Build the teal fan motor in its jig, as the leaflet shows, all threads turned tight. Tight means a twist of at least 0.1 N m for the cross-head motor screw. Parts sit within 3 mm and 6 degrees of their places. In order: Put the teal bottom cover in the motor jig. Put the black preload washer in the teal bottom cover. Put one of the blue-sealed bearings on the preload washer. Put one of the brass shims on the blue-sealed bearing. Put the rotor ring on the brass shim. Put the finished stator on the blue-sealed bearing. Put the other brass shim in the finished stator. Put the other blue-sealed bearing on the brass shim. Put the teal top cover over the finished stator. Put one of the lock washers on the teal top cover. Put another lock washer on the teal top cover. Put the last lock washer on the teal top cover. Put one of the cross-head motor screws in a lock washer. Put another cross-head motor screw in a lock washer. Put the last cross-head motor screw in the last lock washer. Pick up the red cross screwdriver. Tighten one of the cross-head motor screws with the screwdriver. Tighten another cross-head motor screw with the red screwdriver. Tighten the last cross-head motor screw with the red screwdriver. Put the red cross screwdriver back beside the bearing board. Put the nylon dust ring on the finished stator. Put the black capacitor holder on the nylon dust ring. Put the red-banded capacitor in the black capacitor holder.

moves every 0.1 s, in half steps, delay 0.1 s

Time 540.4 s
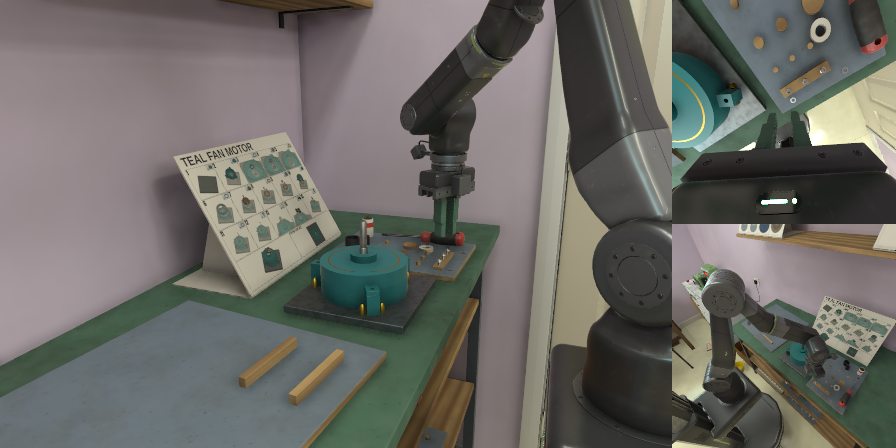C517 R555580492500600500579500561020e572457427

R509552503
R502532499
R499516498
R499506498
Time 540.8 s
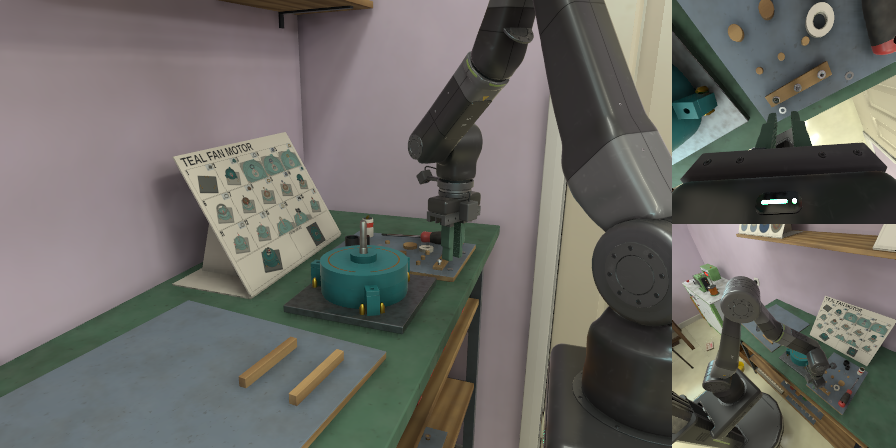C517 R558592494500600500577500564020e570462436

hold
hold
R501498498
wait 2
R498510494
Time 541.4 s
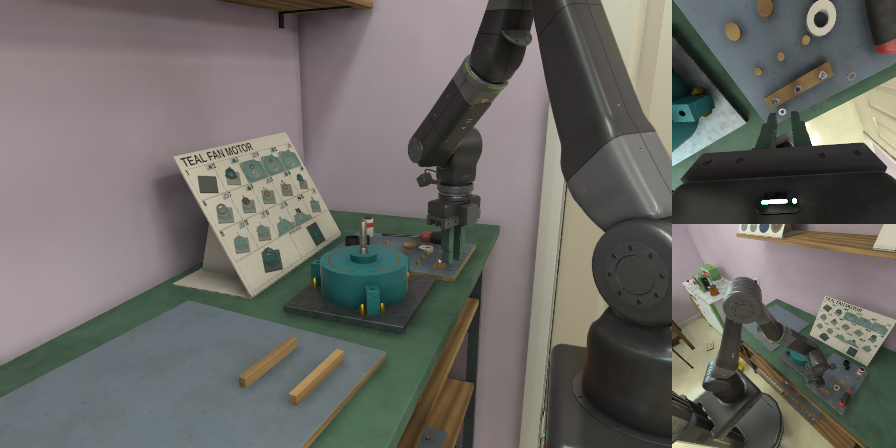C517 R558593494500600501577500563020e569462436

R500520492
R500522494
R499516498
R499510498
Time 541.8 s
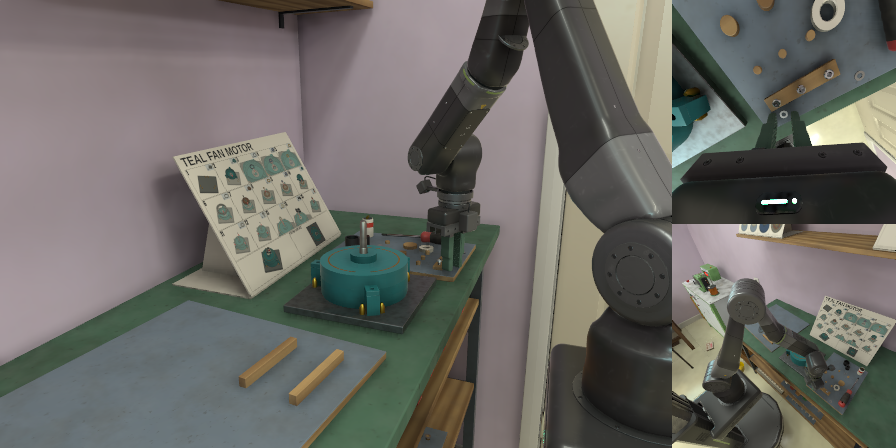C517 R558597493500600501577500563020e568464438

hold
R501500498
R501500498499500498480
hold
hold
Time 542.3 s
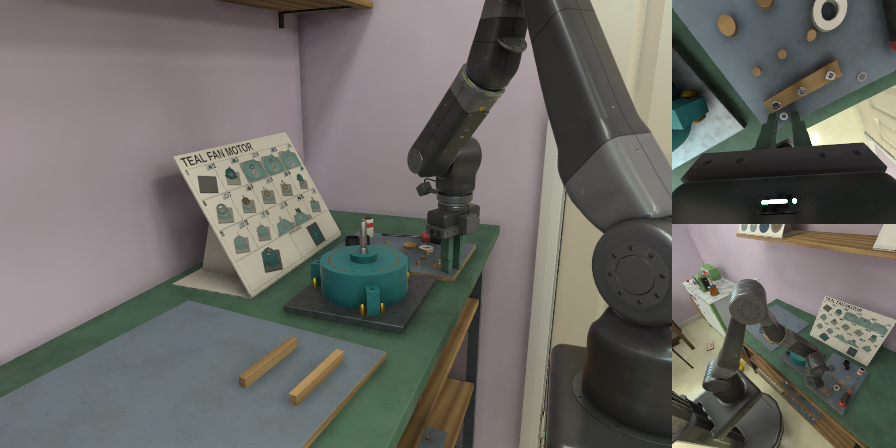C517 R558598493500600501577500563020e567465439

hold
hold
hold
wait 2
R501492498
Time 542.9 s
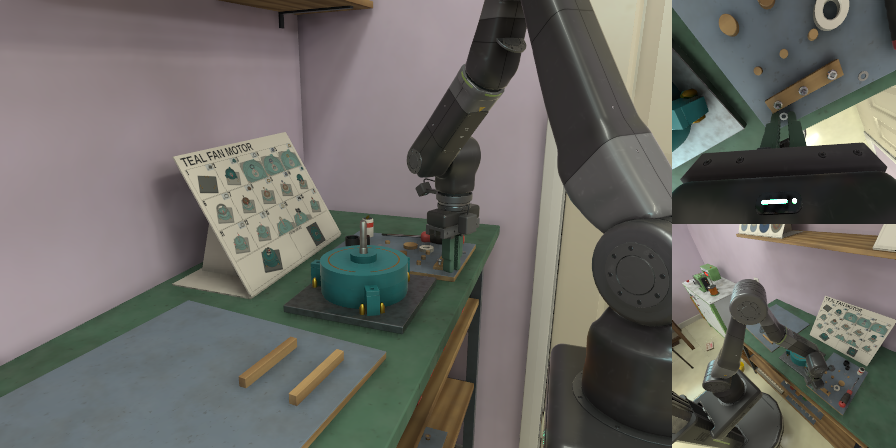C517 R558598493500600500577499563011e567465439

R499480498
R496458495
R490436488
R475428466500510500500
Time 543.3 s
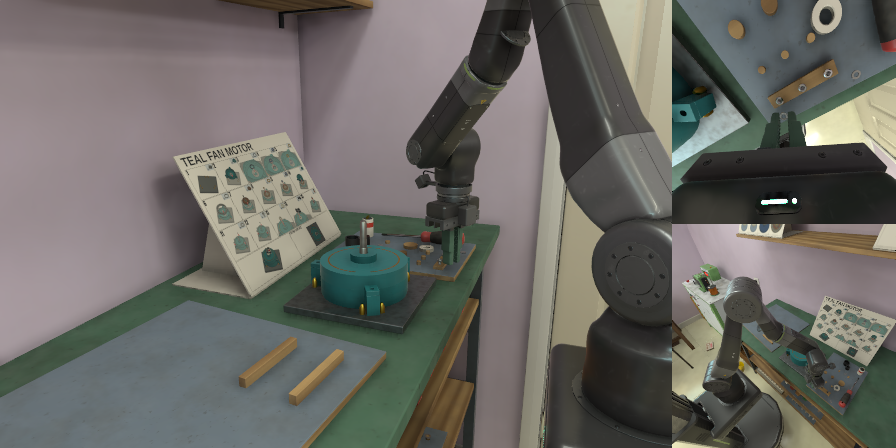C517 R557592493501600500577499563011e569463436

R456430445498520501500
R438442427498526501500
R426454416500528500500
R422464409500530500500
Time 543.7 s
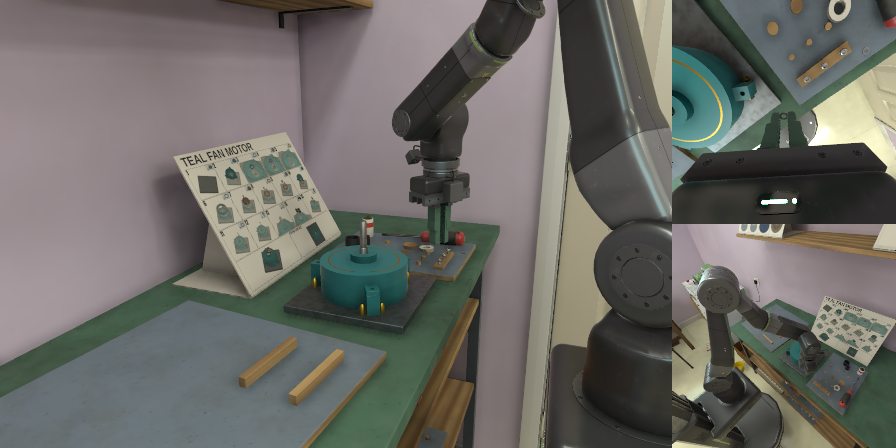C517 R546578481501600500586499551011e571455421

R419470408499532502500
R419478408499532502500
R419484408498532501500
R425490412498530501500
